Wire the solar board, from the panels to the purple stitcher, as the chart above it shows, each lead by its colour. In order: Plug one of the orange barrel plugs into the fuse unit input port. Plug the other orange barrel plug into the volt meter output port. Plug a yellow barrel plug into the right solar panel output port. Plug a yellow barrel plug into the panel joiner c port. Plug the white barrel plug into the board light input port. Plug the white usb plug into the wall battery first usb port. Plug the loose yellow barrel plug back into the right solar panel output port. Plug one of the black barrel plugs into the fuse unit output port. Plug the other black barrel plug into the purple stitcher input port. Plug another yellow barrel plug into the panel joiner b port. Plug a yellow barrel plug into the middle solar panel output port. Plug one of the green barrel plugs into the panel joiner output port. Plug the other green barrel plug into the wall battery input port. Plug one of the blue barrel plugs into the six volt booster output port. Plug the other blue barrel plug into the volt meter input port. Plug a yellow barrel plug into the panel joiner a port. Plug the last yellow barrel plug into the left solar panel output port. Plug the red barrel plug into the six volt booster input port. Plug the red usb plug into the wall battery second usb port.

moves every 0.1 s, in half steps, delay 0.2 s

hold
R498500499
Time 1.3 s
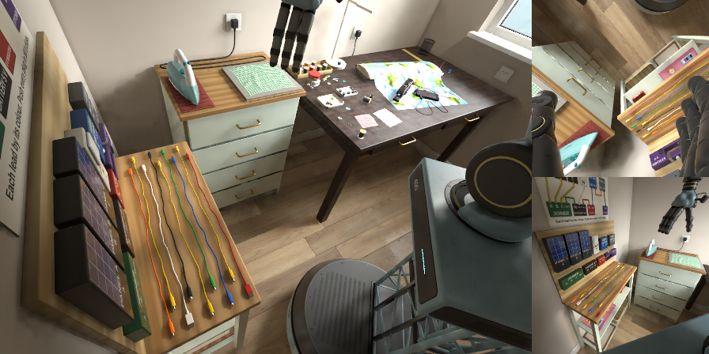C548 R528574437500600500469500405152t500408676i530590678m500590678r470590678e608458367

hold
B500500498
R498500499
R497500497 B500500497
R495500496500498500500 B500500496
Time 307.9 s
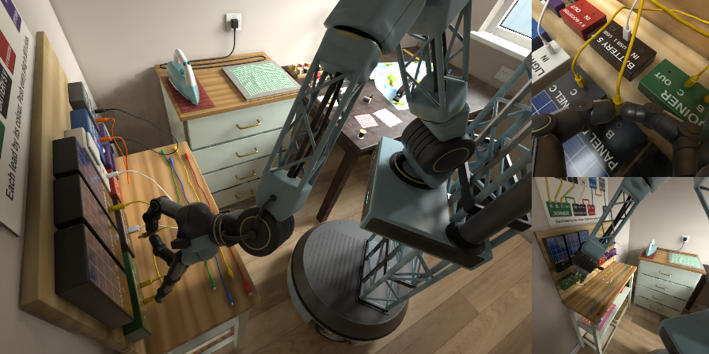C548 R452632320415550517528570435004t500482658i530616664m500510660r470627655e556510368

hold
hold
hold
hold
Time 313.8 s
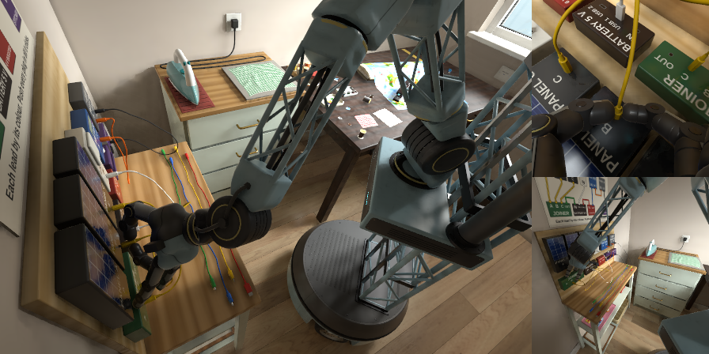C548 R443631314418556510537566434005t500482657i530615665m500511659r470616664e554511370

hold
hold
hold
hold
hold
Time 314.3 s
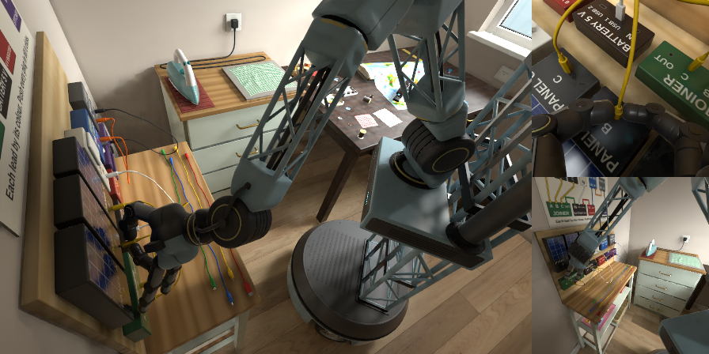C548 R443631314418556510537566434005t500482657i530625657m500511659r470626656e554511370

hold
R500498500
R498498499
R494498498
R491498498
R488500495
R487500494
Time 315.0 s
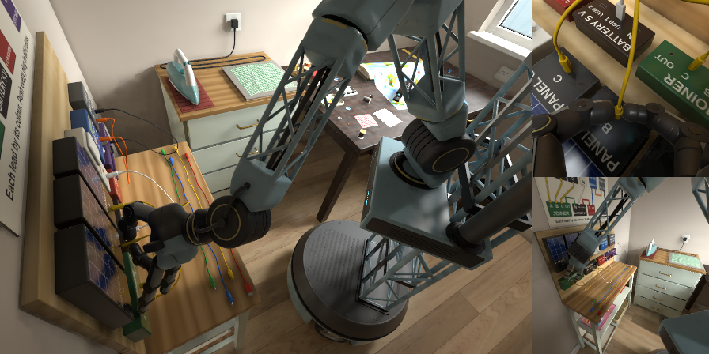C548 R442631314418556510537566434005t500483657i530625657m500511659r470626656e554512370

R486502495
R487502497
hold
hold
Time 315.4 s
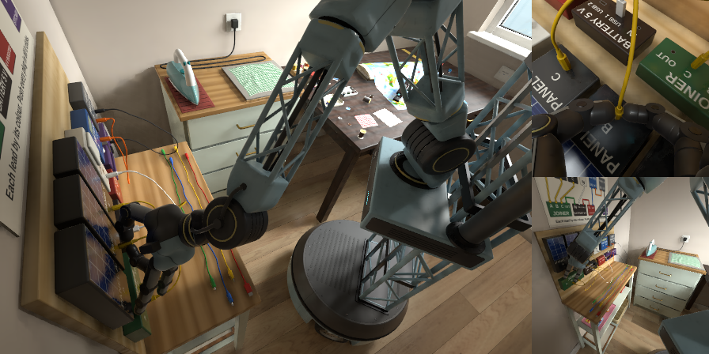C548 R441631313418556510537566434005t500483656i530625657m500511658r470626656e553512369

R494500498
R500498500
R502498501
R502498501
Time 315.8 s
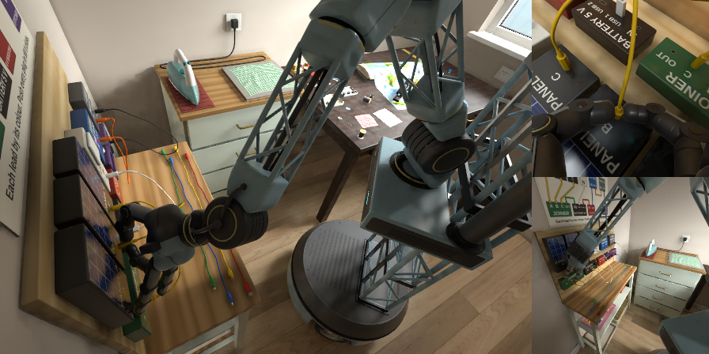C548 R441631313418556509537566434005t500483657i530625657m500511659r470626656e554512369

R502498501
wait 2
R500500500
R497500500
R496500499
R491502498
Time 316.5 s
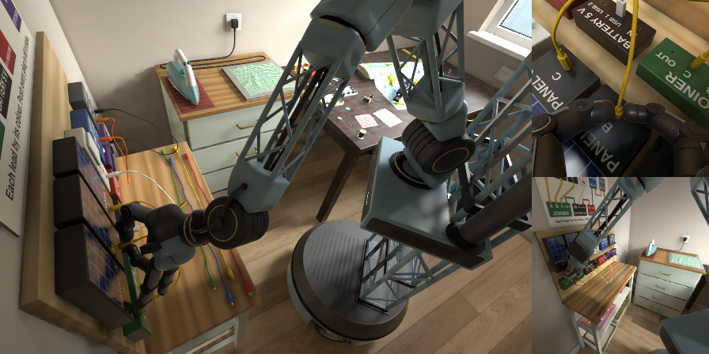C548 R442631313418556510537566434005t500483657i530625657m500511659r470626656e554512369

R487502497
R486502495
R486502495
R488502495
R494500498
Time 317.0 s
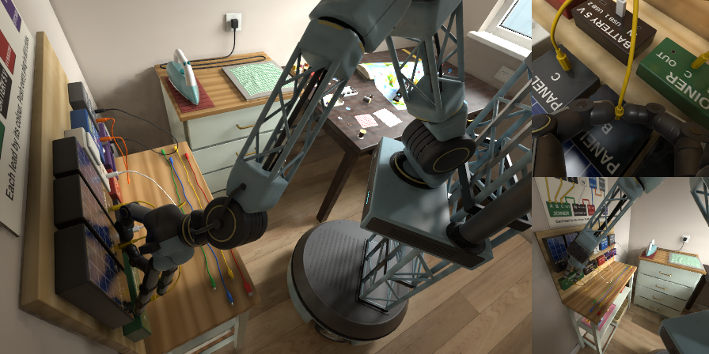C548 R441631313418556510537566434005t500483656i530625657m500511658r470626656e553512369

R500498500
R502498501
R504498501
hold
hold
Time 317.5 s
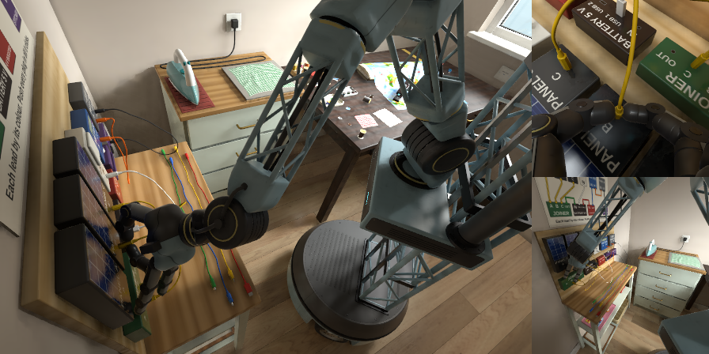C548 R442631313418556510537566434005t500483657i530625657m500511659r470626656e554512369

Rt500509496i500502498m500485492
R502500501t500503499i500501499m500494498
Rt500499500i500501500m500499500
Rm500500499
Rt500499499m500500499
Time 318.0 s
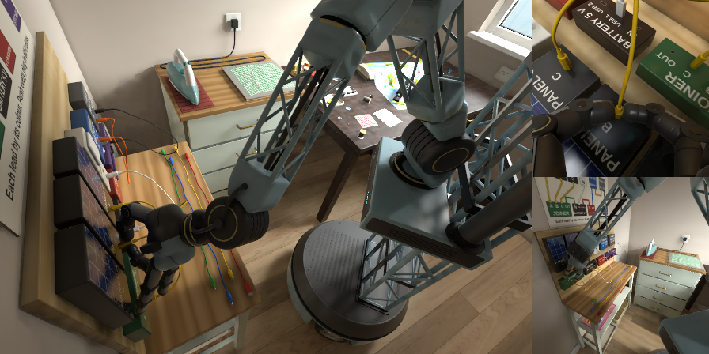C548 R442631313418556510537566434007t500482658i530625657m500512660r470626656e554512369

Ri500500501m500501499
Rt500497499i500501500m500502499
R500500500t500495500m500507500
Rt500495500m500508500r500499500
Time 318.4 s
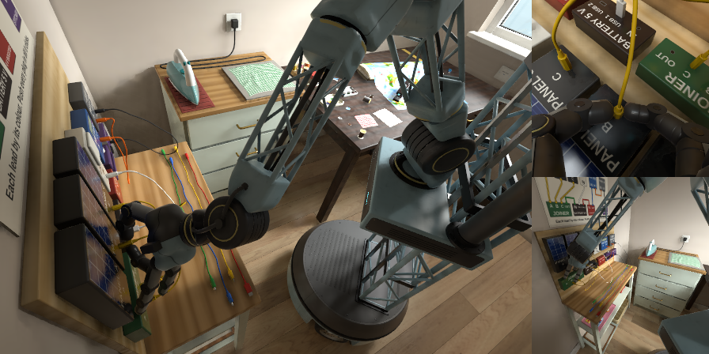C548 R442631313418556510537566434010t500480657i530625656m500514660r470626656e554512369

Rt500498501m500505501r500499501
Rt500501501
hold
R502498501
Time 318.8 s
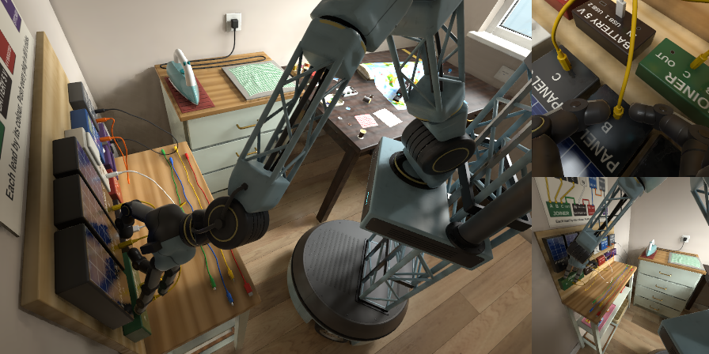C548 R442631313418556510537566434021t500476657i530625656m500520660r470625657e554512369

R507496504
R513492509
R525486514
R535478520
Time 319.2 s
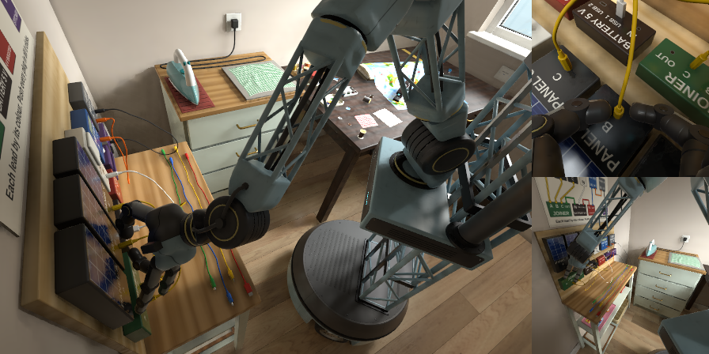C548 R442631314418556510537566434020t500478658i530625656m500521660r470625657e554511369

R547466525
R554456529
R560448531
R562444533
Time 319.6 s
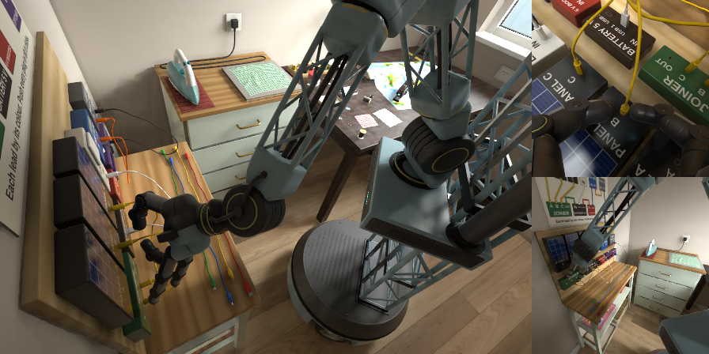C548 R451625318418556509537566434020t500478658i530625656m500521660r470625657e565503373

R560442534
R559446533
R546458524
R529474515
